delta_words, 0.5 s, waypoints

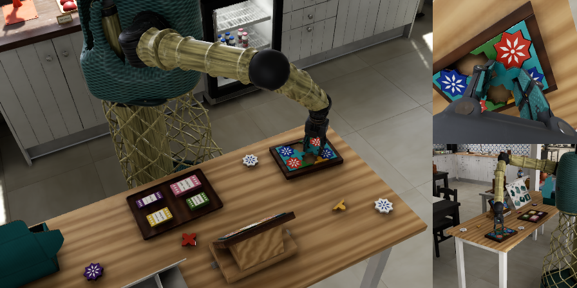R 319 1309 1293, 0 100 0, 90 0 -44, 48. Base. Camera 2134, -4 70 71, 100 6 0

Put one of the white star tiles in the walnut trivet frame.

R right 1 away 1 tipaway 0 open 15
